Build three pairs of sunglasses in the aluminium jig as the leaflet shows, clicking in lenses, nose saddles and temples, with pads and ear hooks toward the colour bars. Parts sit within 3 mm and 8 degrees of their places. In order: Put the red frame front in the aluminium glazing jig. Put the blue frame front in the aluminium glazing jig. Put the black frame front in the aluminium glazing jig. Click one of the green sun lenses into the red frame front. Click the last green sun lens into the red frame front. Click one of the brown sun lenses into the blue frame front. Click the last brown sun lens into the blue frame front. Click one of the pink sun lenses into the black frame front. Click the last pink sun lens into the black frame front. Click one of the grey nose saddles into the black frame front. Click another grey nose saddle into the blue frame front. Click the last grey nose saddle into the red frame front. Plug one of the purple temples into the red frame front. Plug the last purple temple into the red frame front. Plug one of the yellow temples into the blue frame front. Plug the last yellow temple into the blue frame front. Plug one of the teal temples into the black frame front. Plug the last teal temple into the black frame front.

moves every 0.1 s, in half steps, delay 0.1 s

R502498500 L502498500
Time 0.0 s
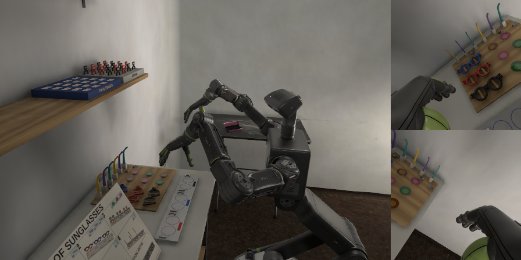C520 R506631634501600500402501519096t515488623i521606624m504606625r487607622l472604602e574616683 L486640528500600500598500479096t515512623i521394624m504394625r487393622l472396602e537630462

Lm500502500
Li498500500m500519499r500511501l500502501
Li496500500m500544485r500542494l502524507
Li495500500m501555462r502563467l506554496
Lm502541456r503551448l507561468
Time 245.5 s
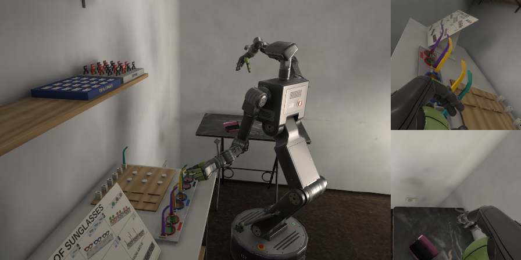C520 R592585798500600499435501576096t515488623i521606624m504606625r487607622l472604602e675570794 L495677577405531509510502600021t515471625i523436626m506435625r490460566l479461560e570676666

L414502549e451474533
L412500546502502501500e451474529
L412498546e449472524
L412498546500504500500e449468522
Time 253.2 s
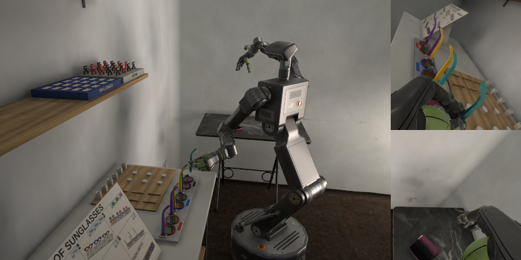C520 R591585798500600499435501576096t515488623i521606624m504606625r487607622l472604602e675570794 L502675596406532515516500599000t516461625i525448626m508446625r490457556l478458551e553661687

L505502498e503502499
Le500498500
hold
hold
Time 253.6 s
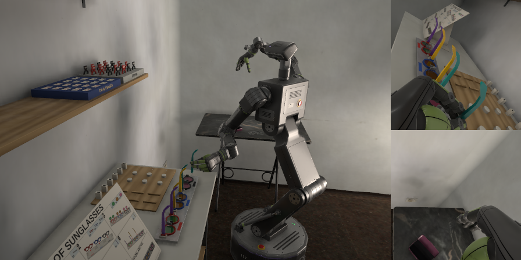C520 R591585798500600499435501576096t515488623i521606624m504606625r487607622l472604602e675570794 L503675595406532516516500599000t516461625i525448626m508446625r490457556l478458551e554662686

hold
L501500498
L498502499
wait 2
L503498499
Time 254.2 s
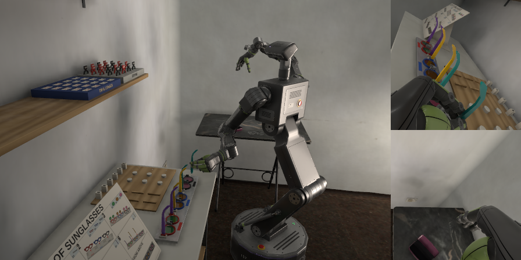C520 R591585798500600499435501576096t515488623i521606624m504606625r487607622l472604602e675570794 L503676595406532516516500599000t516461625i525448626m508446625r490457556l478458551e554662686

hold
L497500501500498500500
L489502502503494499500
L482502504504492500500
L481502506504492500500
L483506506504492500500
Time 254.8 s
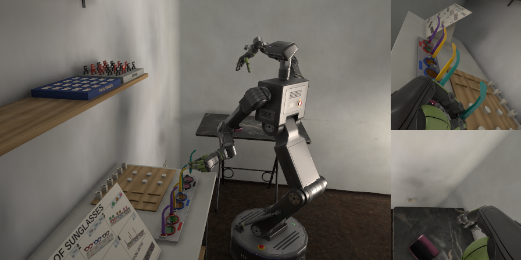C520 R591585798500600499435501576096t515488623i521606624m504606625r487607622l472604602e675570794 L500676596406532513513498599000t516461625i525448626m508446625r490457556l478458551e552660688

L486512503504494500500
L491516501503496499500
L496516499
L500512500
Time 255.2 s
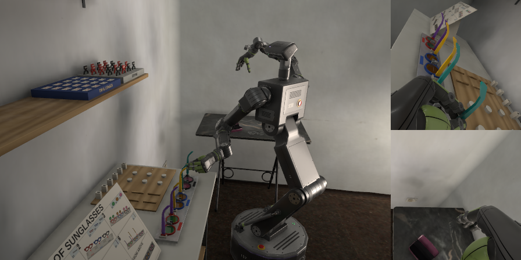C520 R591585798500600499435501576096t515488623i521606624m504606625r487607622l472604602e675570794 L497679597406532509508495600000t516461625i525448626m508446625r490457556l478458551e550657691

hold
hold
hold
L501504498
L501512498
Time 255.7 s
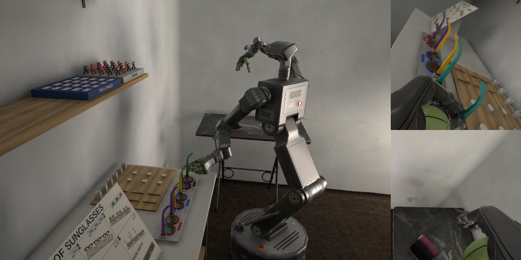C520 R591585798500600499435501576096t515488623i521606624m504606625r487607622l472604602e675570794 L497681597406532509508495600000t516461625i525448626m508446625r490457556l478458551e551657691

L500516500
L500520500
hold
L498518499
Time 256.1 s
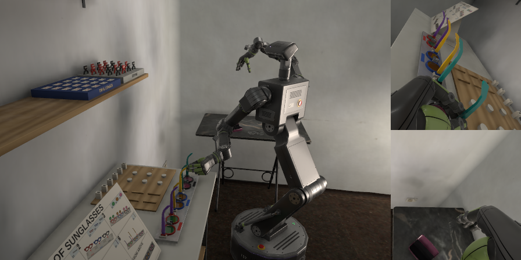C520 R592585798500600499435501576096t515488623i521606624m504606625r487607622l472604602e675570794 L497682597405531509508496600000t517460625i525447626m508446625r490457556l478458551e552658690

Le494498500
Lt504459476
hold
L500516500
